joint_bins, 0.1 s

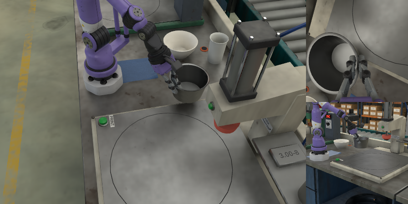R joints 4 -8 133 -7 27 23, 309 6 934, 47 7 -88, -31 -92 -25, 5. Camera 573 -551 1567, -35 56 -75, 84 54 1

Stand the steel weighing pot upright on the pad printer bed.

144 132 125 126 128 125 0
